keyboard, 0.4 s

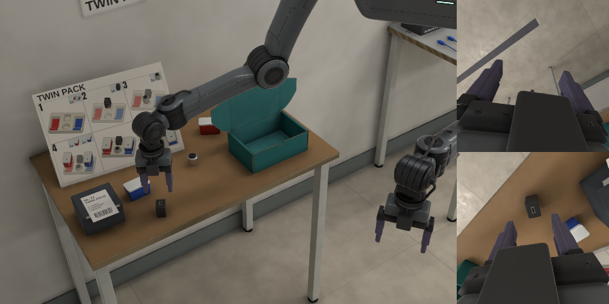R -252 1098 1255, 0 100 0, -100 0 -1, 58. L 363 1041 966, 0 100 0, -93 0 37, 94. Base. Camera 1203, -3 62 79, 100 5 0

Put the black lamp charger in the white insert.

R> f7 s2 q1
